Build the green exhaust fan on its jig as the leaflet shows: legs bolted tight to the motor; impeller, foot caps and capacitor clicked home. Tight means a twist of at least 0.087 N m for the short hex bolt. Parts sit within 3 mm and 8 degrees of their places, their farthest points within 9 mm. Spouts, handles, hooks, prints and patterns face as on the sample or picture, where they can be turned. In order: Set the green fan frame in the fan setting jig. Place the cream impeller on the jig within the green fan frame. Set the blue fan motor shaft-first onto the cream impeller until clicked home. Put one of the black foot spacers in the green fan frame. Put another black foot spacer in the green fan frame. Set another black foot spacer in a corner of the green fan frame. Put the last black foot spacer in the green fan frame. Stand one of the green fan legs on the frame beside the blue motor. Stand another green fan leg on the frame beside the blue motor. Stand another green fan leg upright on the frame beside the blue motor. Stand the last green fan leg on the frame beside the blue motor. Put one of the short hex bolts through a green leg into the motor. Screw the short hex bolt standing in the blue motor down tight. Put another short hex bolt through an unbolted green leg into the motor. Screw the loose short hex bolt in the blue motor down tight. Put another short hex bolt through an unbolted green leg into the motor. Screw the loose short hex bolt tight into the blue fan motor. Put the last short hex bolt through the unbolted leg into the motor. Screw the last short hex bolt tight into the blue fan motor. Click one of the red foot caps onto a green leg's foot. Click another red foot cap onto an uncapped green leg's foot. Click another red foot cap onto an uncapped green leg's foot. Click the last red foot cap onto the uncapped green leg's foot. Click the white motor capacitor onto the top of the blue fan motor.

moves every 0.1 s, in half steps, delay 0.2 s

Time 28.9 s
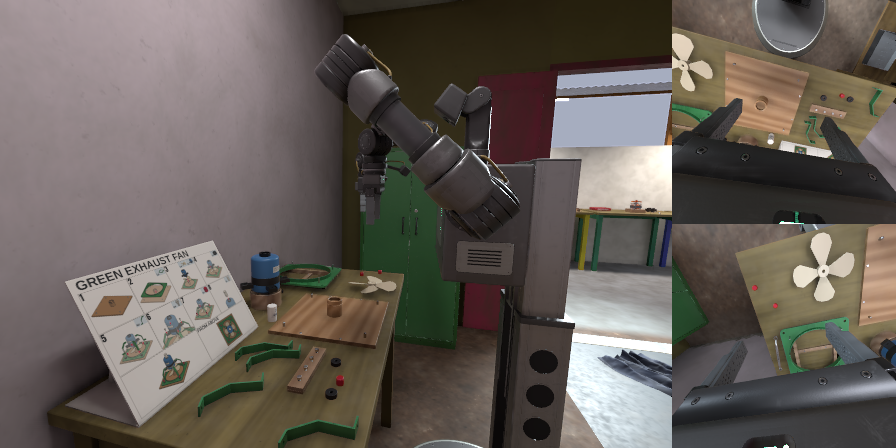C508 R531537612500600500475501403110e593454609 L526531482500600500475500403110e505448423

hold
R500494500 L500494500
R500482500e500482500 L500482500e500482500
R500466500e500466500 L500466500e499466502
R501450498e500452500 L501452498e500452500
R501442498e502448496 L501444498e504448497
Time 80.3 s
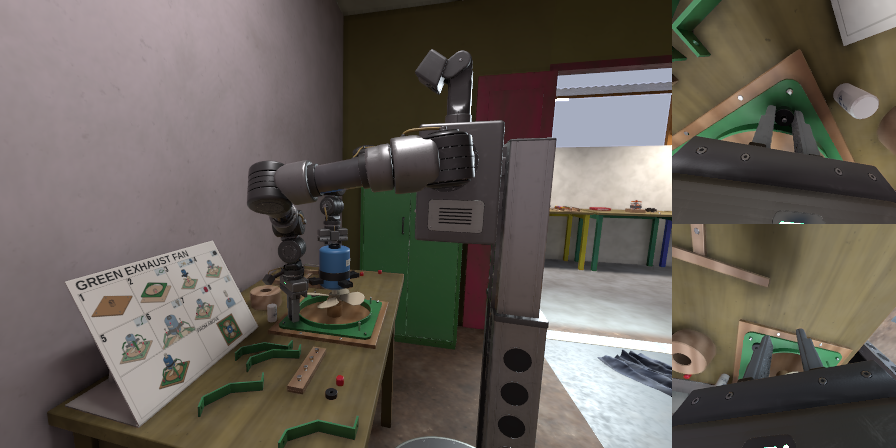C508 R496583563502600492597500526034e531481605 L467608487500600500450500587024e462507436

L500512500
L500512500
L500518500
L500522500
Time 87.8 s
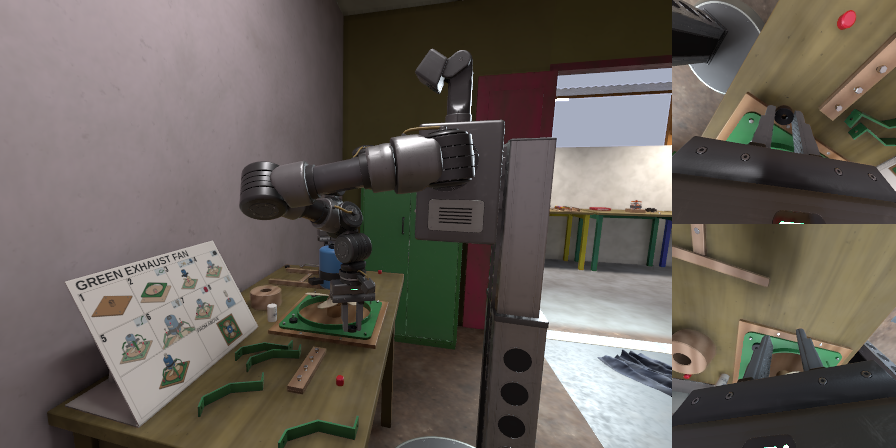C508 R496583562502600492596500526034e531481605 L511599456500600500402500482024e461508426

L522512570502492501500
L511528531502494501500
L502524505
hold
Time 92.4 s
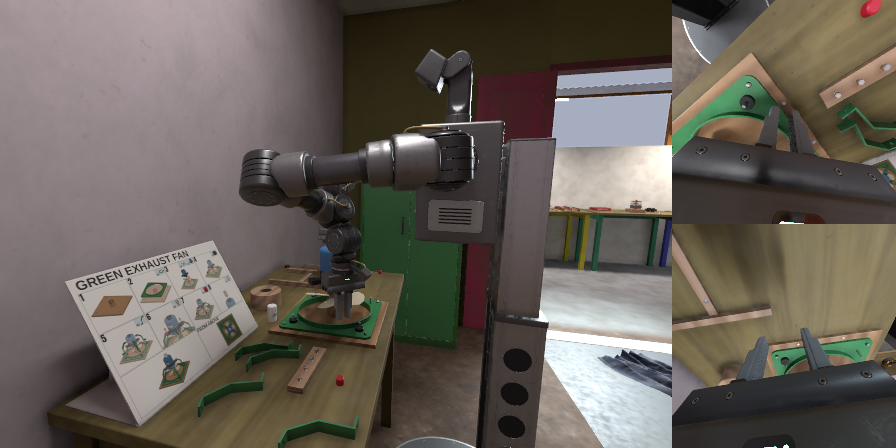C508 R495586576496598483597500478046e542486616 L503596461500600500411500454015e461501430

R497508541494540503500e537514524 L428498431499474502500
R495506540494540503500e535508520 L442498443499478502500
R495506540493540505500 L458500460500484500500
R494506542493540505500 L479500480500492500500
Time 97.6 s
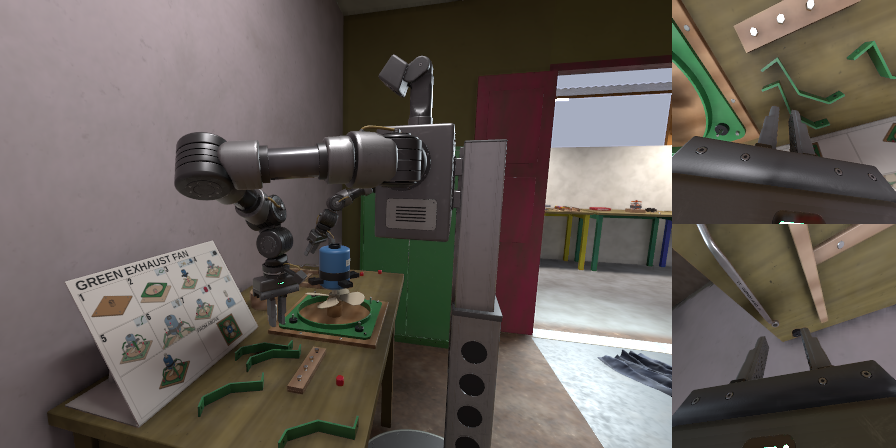C508 R464595645455585526450500413046e549503638 L461596453500600500424500435015e439496405

R401526530e407524454
R408528529e408528448
R433526524e427528453
R463528515
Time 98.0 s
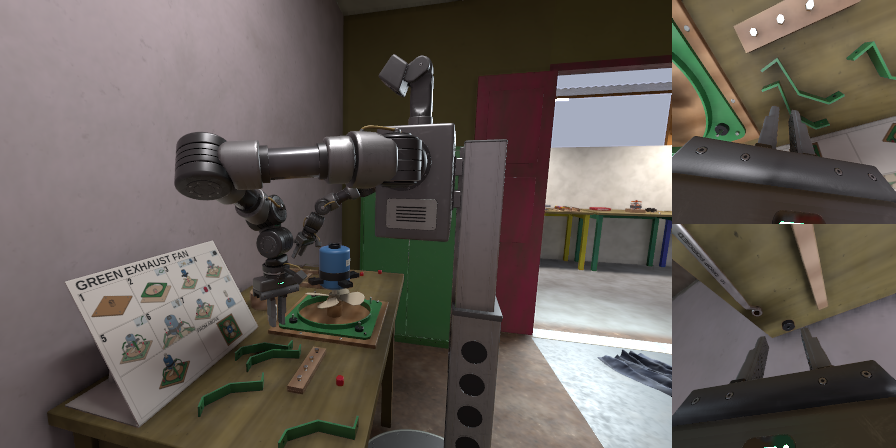C508 R447600650455585526450500413046e534508632 L461596452500600500424500435015e439496405

R485518508
R496508503
hold
hold
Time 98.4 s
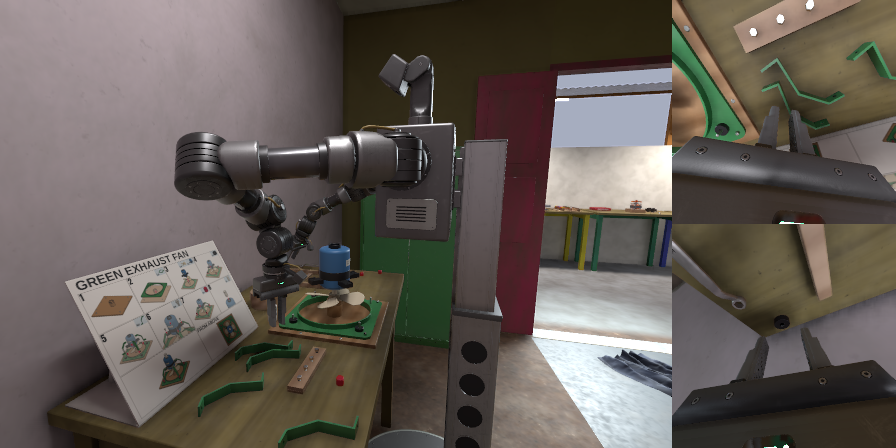C508 R440604653455585526450500413046e523513624 L461596452500600500424500435015e439496405

hold
R495512504
R491526509497502501500
R486540511
R482542513
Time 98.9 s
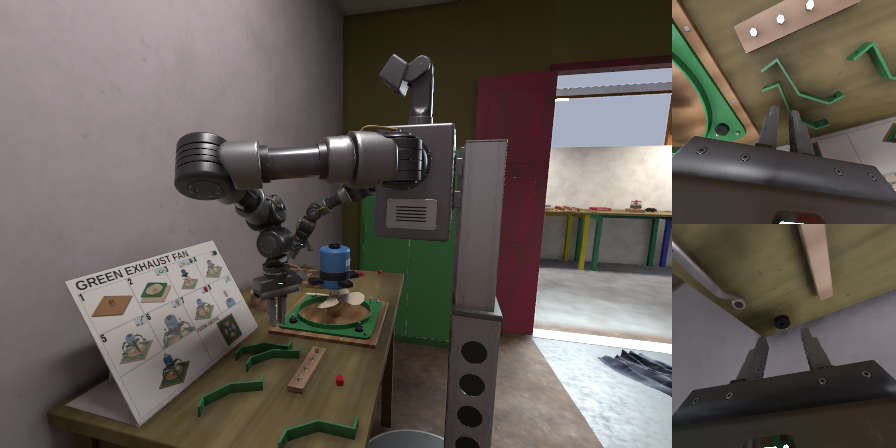C508 R439605653455585527450500413046e523514624 L461596452500600500424500435015e439496405

R485534508
R490518506
hold
hold
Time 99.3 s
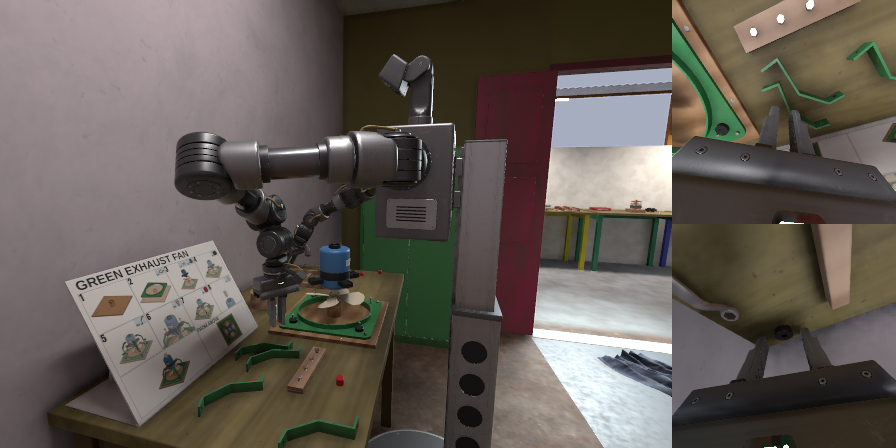C508 R436613655455586526449499414046e517521617 L461596452500600500424500435015e439496405

R500500500
R500500500500500500460
R500500500500500500460
R500500500500500500460
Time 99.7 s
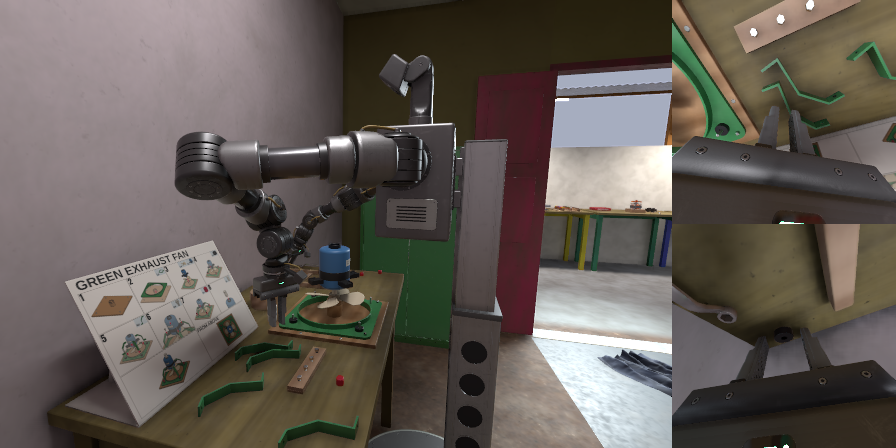C508 R436613656455585526449499414046e516522615 L461596452500600500424500435015e439496405

R500500500500500500472
hold
hold
hold
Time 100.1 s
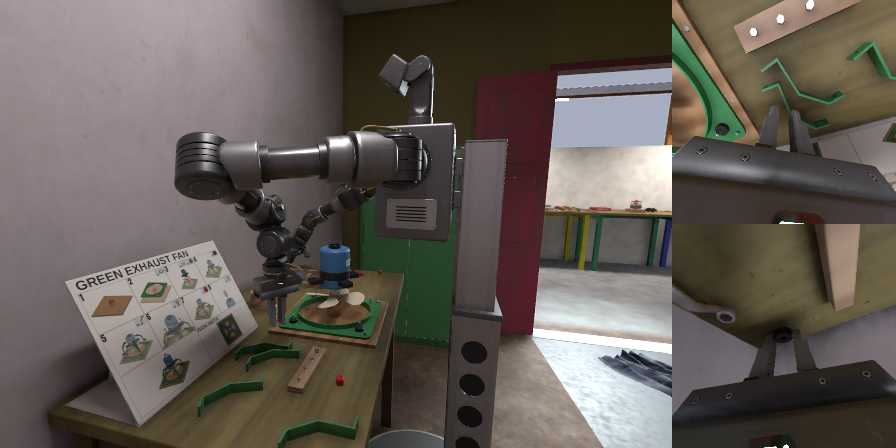C508 R436614656455585526449499414024e516522615 L461596452500600500424500435015e439496405

hold
R500482500500498500500
R502462496500494500500
R510440480500484500500
R524432458500472500500e559432564
R540448431500468500500e569440563
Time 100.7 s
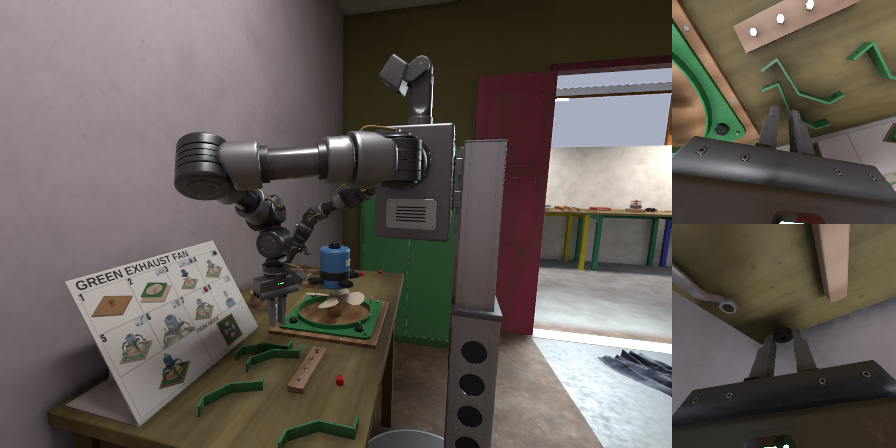C508 R436609655454585525452499412024e518519618 L461596452500600500424500435015e439496405

R555472411500468500500e572458553
R560490398500468500500e566474541
R561492396498468499500e558482532
R561492396498468499500e552488525
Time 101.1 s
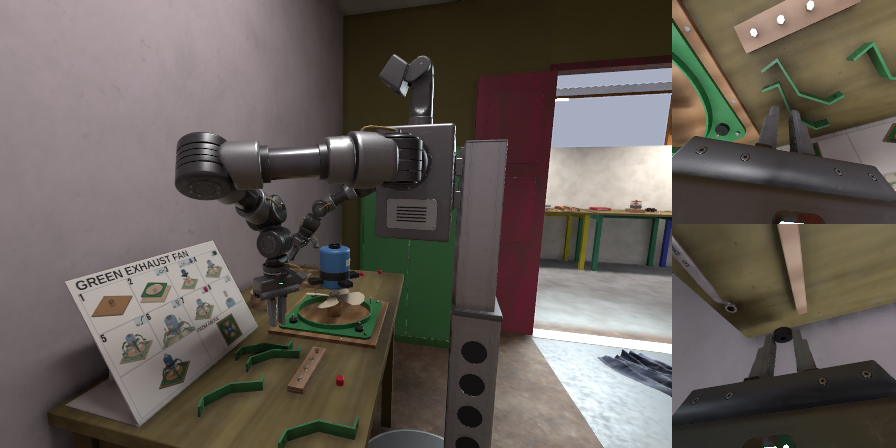C508 R443601644450585517468500405024e530508630 L461596452500600500424500435015e439496405

R560492398498468499500e544486520
R561492396499468502500
R562492395500468500500
R561492396498468499500
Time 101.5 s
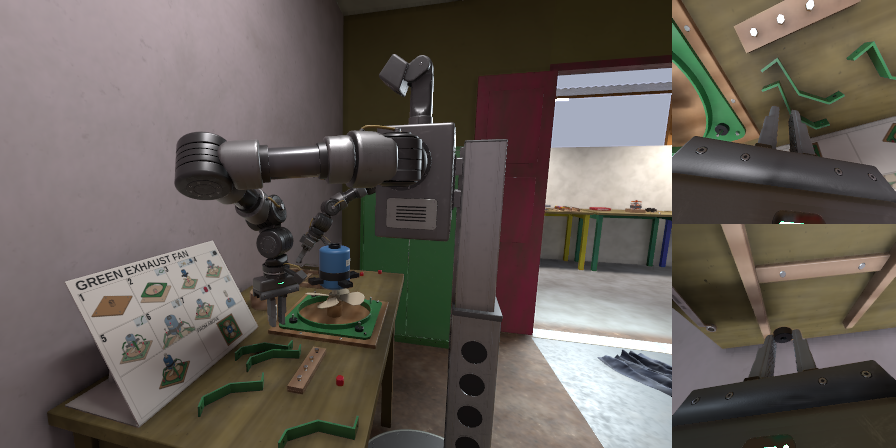C508 R456599621448585504492500400024e541505635 L461596452500600500424500435015e439496405

R561492396498468499500
R562492399498468499500e517496507
R562492399500468500500e510500503
R562492399500468500500e504504500
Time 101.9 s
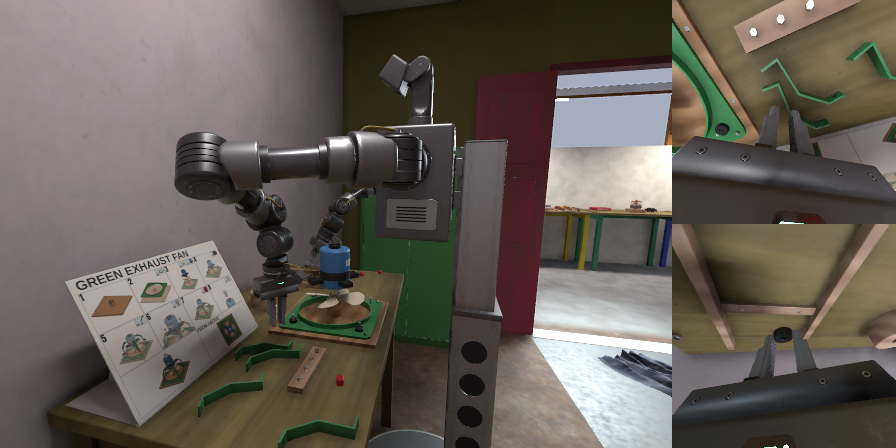C508 R468597600448585492514500401024e547505638 L461596452500600500424500435015e439496405

R562492397500470500500e498506499
R562490397498470499500e491508495
R562490399498468499500e485508494
R563492400500468500500
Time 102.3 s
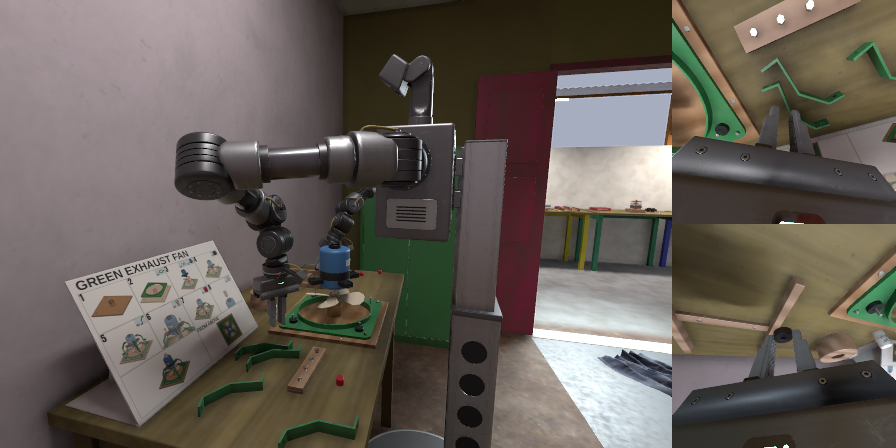C508 R481595580451585482535500406024e548505638 L461596452500600500424500435015e439496405

R560492403500470500500
R551494419500474500500
R534494443500482500500
R519498472
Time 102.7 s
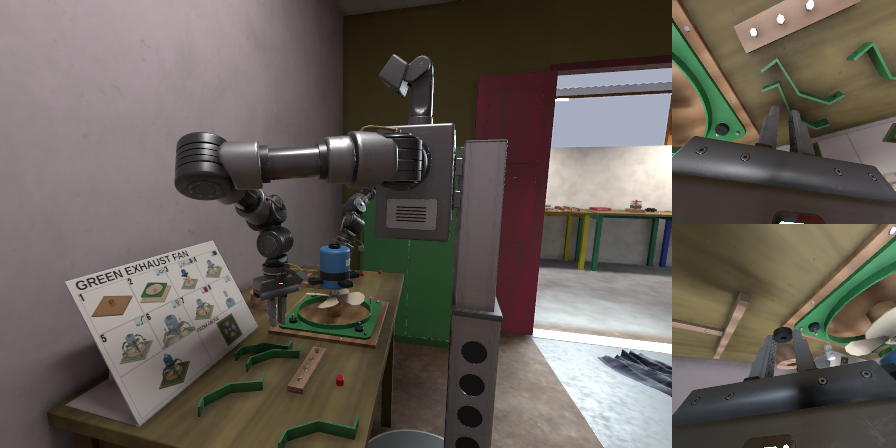C508 R493593560456585472554500416024e544508636 L461596452500600500424500435015e439496405

R508498488498496499500
R501500498
hold
hold
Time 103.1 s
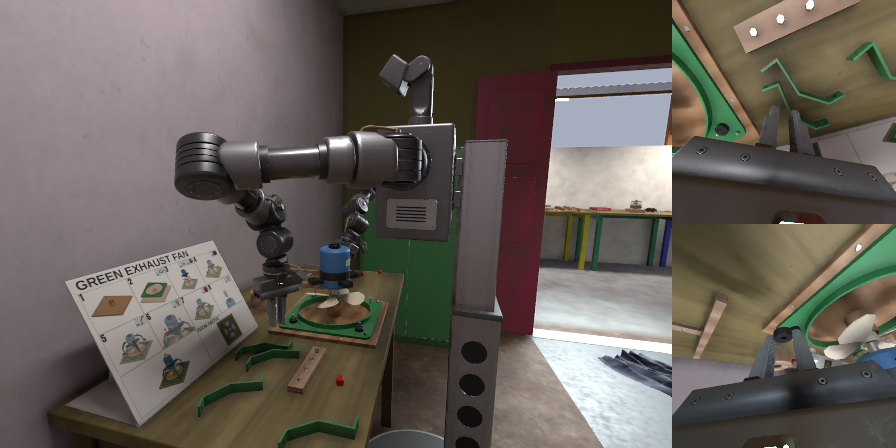C508 R496593555458585469559500419024e542510635 L461596452500600500424500435015e439496405

B496500500
B484500500
B468500500
B456500500
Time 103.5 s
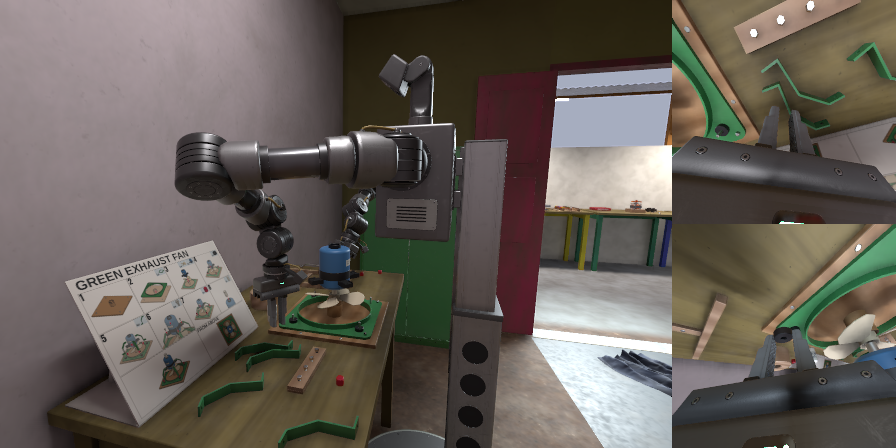C508 R496593554458585468559499419024e542510634 L462596452500600500424500435015e439496405

B452500501
B457500501
B469500500
B487500500
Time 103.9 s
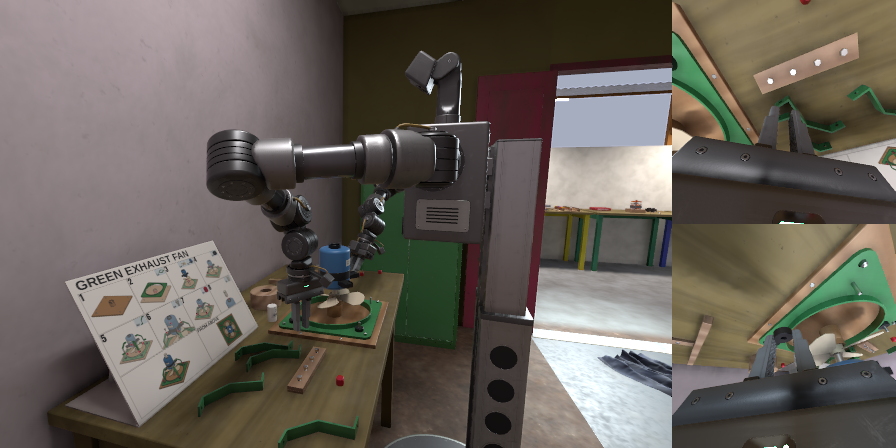C508 R512592549458585468559500419024e557510629 L478596446500600500424500435015e455496399

hold
hold
hold
hold
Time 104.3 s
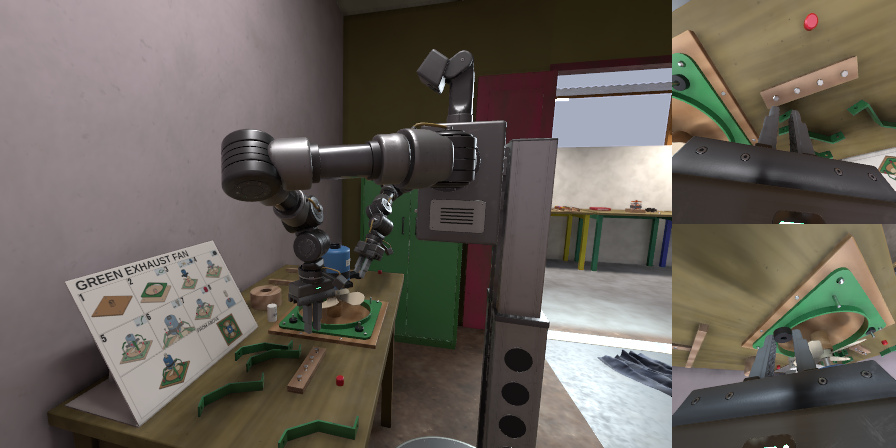C508 R519593546458585468559499419024e565510626 L485596444500600500424500434015e462496396

hold
hold
hold
R497486501
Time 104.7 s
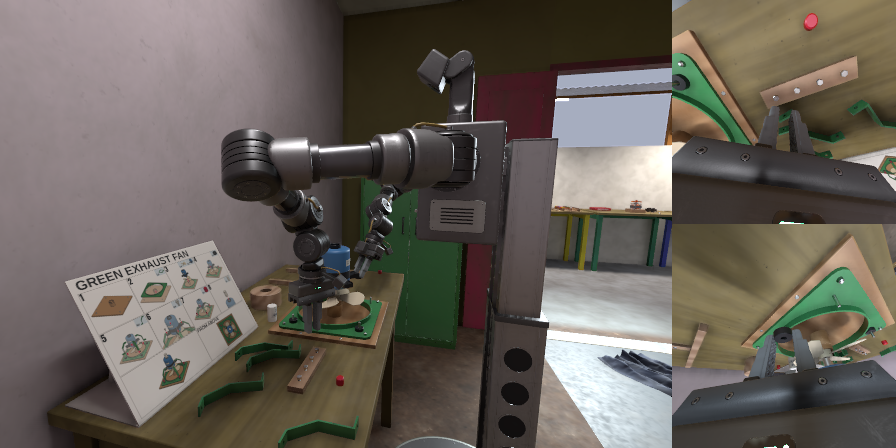C508 R519592546458585469559500419024e565510626 L485596444500600500424500434015e462496396

R503472495500498500500
R514476473500494500500
R522496448500490500500
R531518428501488498500
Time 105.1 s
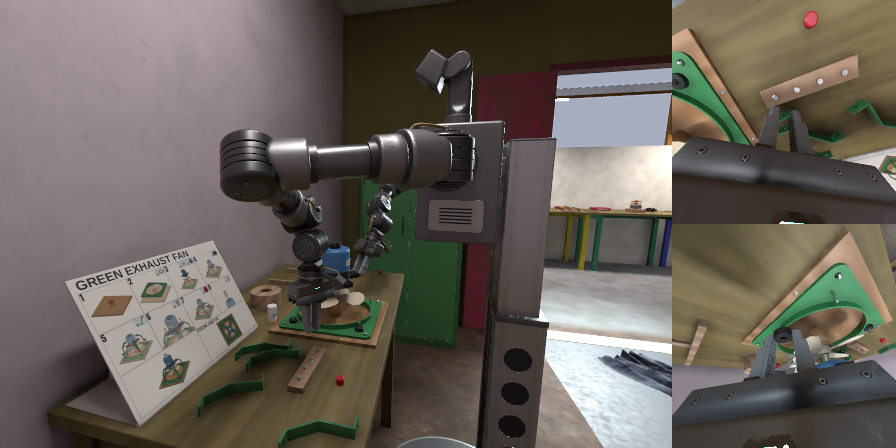C508 R519589545458585468560499420024e564508626 L485596444500600500424500434015e462496396

R533532420501488498500
R536542417500486500500
R532544426500488500500
R522542453500492500500
